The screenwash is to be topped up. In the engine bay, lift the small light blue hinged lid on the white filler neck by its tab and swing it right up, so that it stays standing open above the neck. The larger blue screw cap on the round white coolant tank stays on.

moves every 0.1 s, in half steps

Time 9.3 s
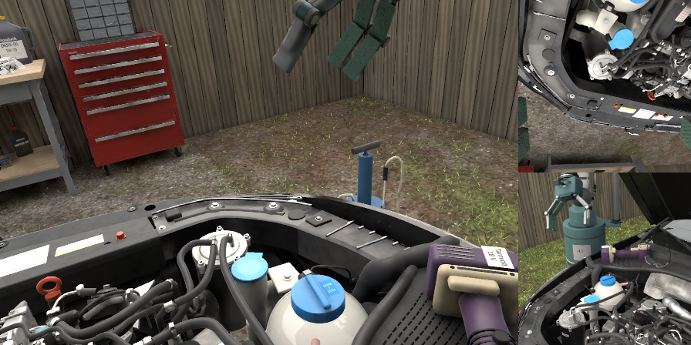C526 R519530392446583514442475422164e693388346

R500500500500500500460
R494500502494508502460
R485500506485518506460
R477506509473528510500
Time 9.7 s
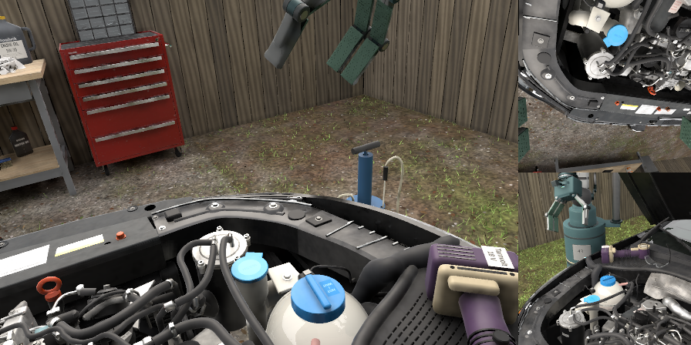C526 R517530393445582513436467431164e691388346

R475516513464538511500
R476524517461542511500
R480530517461544511500
R485532513460544509460
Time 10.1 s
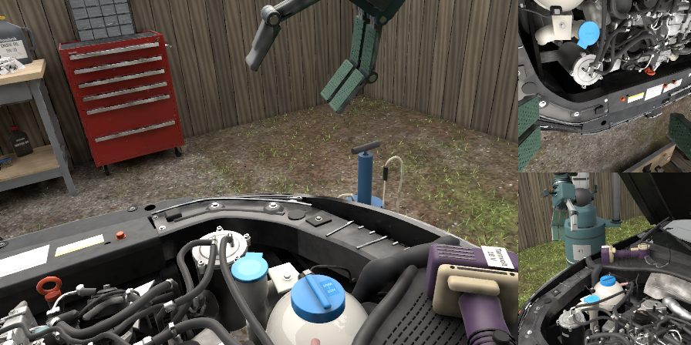C526 R512536396440580507423445468134e681387348

R485534510459542505460
R485534510458540503460
R487536509458542503460
R490536507457542501460
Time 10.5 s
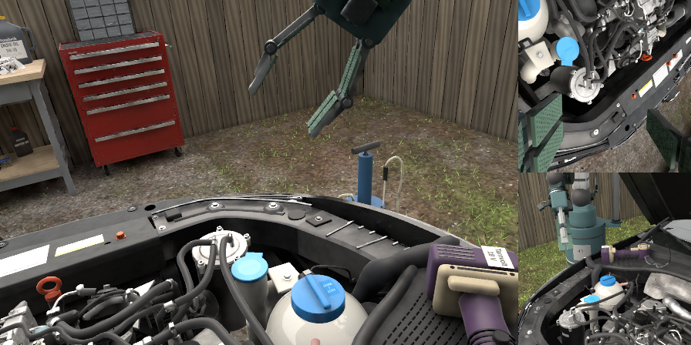C526 R509544398438578500422439514089e670387352

R489536505456540500460
R489538505456540497460
R490538503457540494460
R490538503455540493460
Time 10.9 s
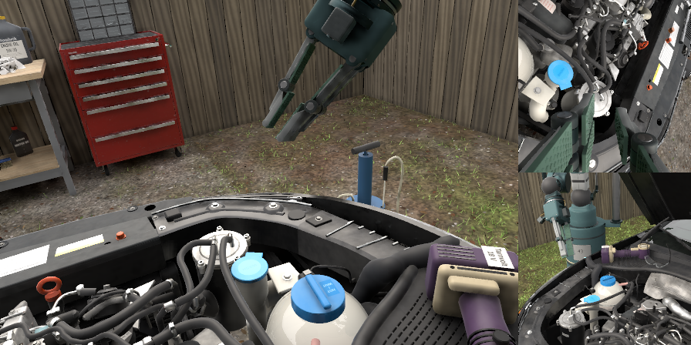C526 R506552399438578492433452557020e658387358

R491538501454538491475
R491538501456538490500
R491536501455538488500
R489538498456538487500
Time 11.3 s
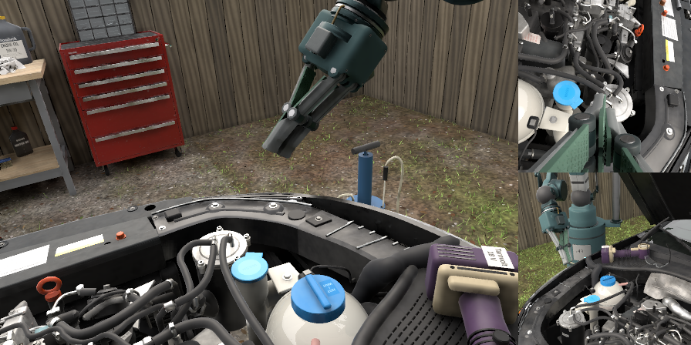C526 R504561399439578484453481586000e645390364

R489538498455538485500
R490538497456538483500
R492538499456538480500
R489536495456536480500
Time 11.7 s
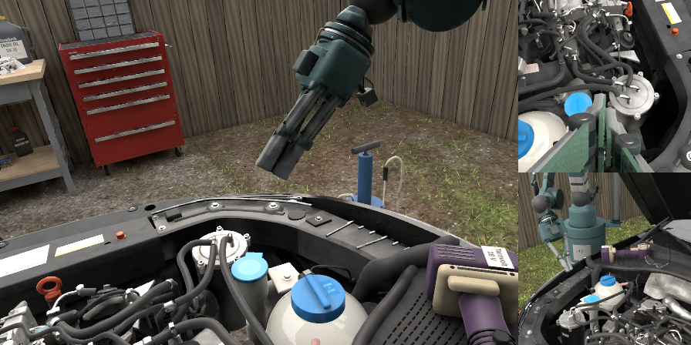C526 R502569398442578475481517597000e633393372

R490538497458536479500
R489538495458536476500
R491538494459536473500
R491538494457534471500
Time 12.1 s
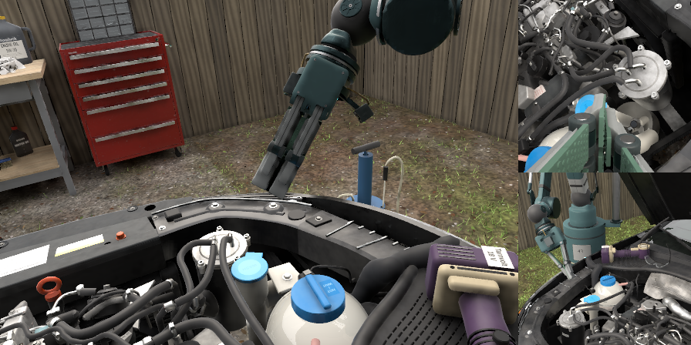C526 R500578397448578465514548586000e622398379

R491538494459534470500
R491534494464530470500
R493530493469526470500
R494524495476520473500
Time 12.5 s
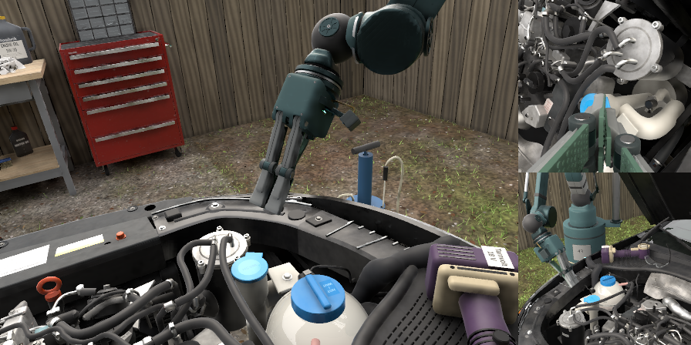C526 R498585396455578456543562565000e611405386

R497516495483514480500
R499510498490508490500
hold
R500500500499500498500
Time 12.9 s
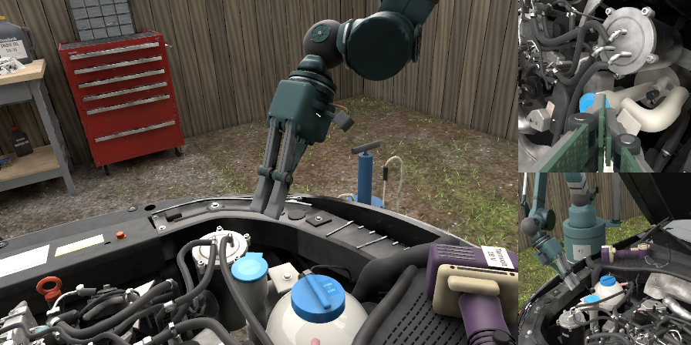C526 R498587395458577453551563558000e607407388

hold
hold
R500512500
R500530500
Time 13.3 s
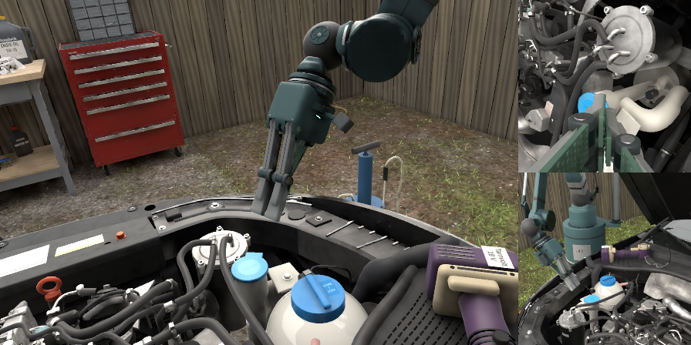C526 R498589395458578453551563558000e606407388

R498546497
R497558492
R492560489
R488554484
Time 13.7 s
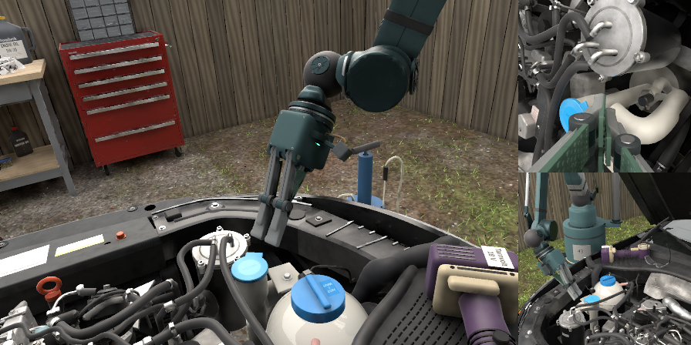C526 R497601393458577452551564558000e596415393

R486542480
R486532480
R488518484
R489508488
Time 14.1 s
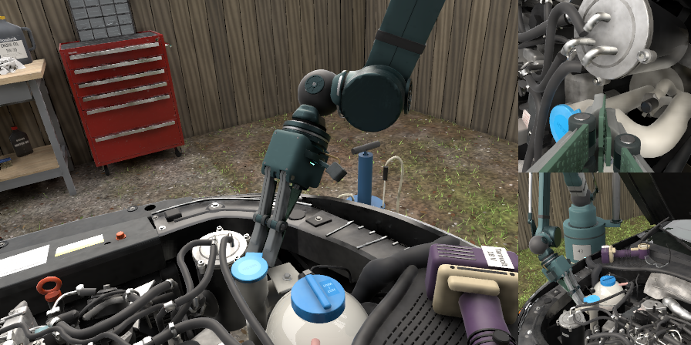C526 R494607389458578453551563558000e589420393

R494494492
R499482496
R503476498
R502470496
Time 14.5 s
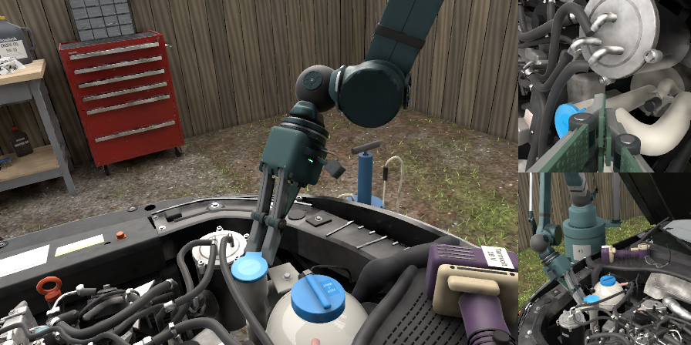C526 R493604389459578453552562559000e591418391

R500466497
R499472498
R498468497
R500456490
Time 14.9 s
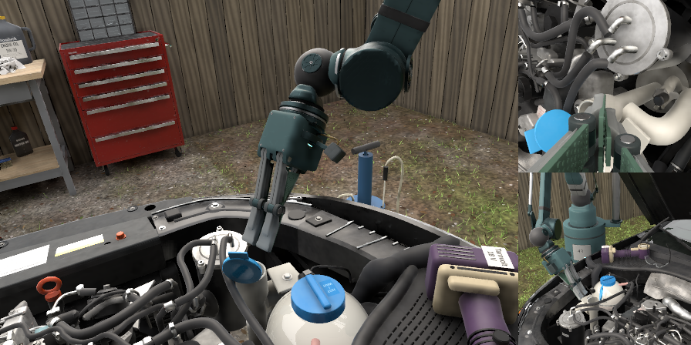C526 R493597388459578453552562559000e596413389

R498454480
R494458467
R491466460
R489474454
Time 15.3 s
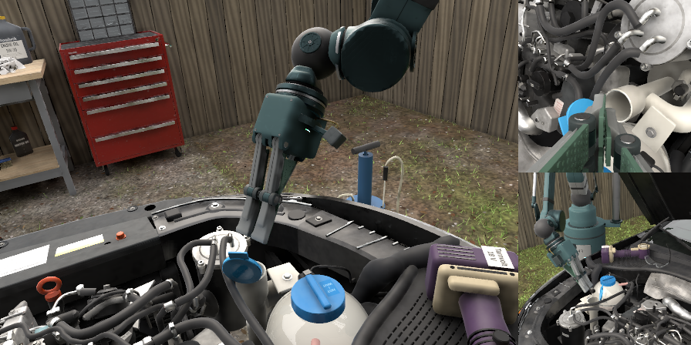C526 R492588380459578453552562559000e603407382

R490484451
R491492453
R491498460
R494504467
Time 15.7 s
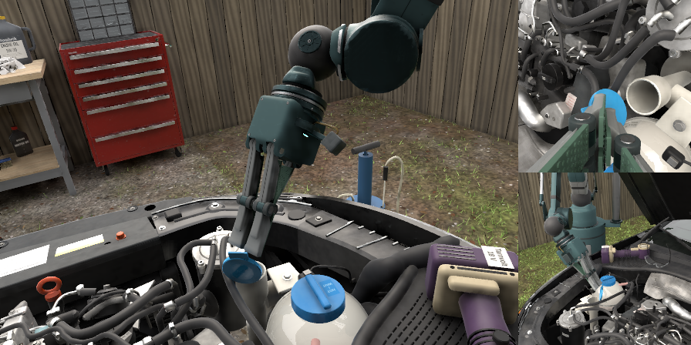C526 R490587371459578453552562559000e604406376

R497506478
R497506485
R499504491
hold
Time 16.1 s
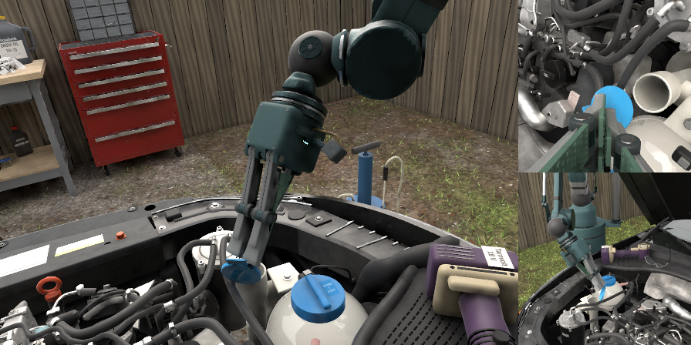C526 R489588367458578453551563558000e602406375

hold
R502498503500500500540
R512480513500500500540
R523456525500500500540
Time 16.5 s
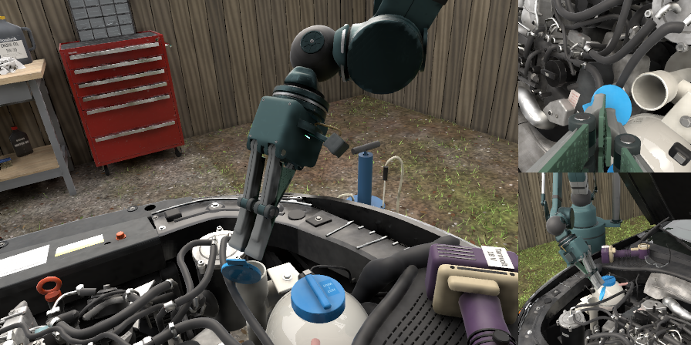C526 R491585370459578453551563558000e605405375

R534436537500500500540
R540426545500500500540
R543418550500500500540
R542420549500500503540
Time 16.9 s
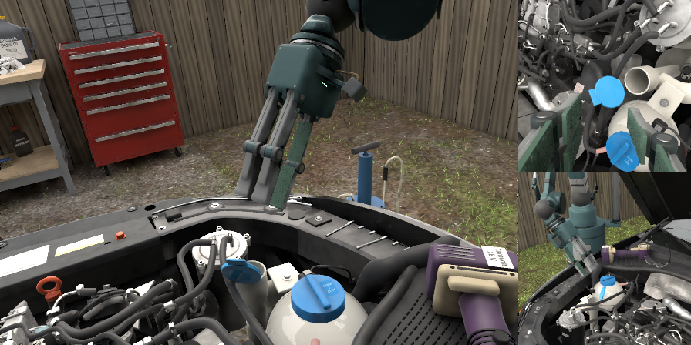C526 R500568380459578453552562559061e622397373

R535434539500500503540
R526450530498500501540
R517466520500500500540
R512476513500500500540
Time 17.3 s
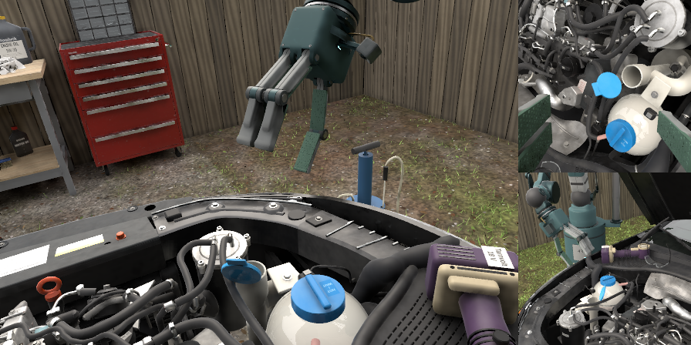C526 R505558386459578453551563559133e635393370

R505488507500500500540
R502498503500500500520
hold
hold
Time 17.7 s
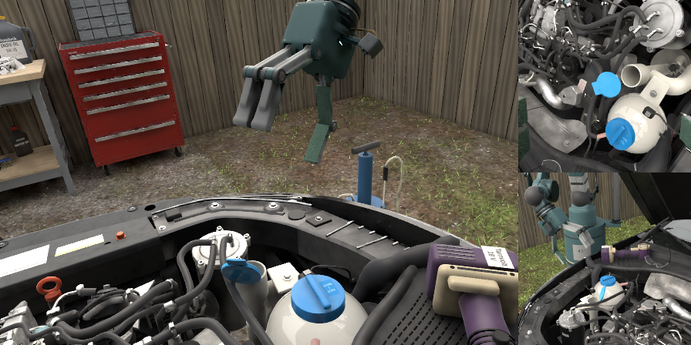C526 R506557386459578453551563559163e637392370

hold
hold
hold
hold
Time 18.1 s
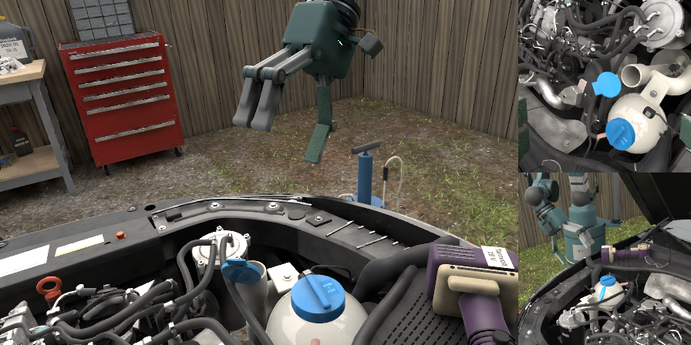C526 R506557386459578453551563559163e637392370

hold
hold
hold
hold
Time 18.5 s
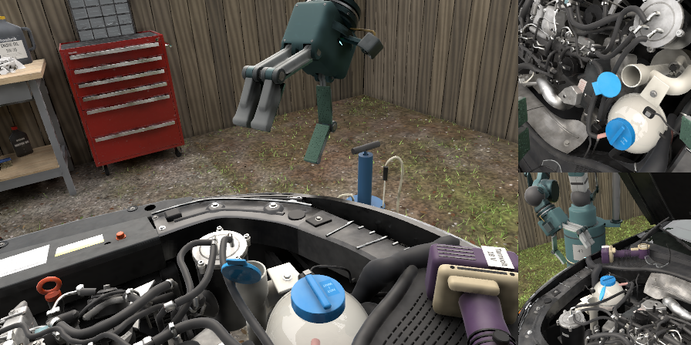C526 R506557386459578453551563559163e636392370

done
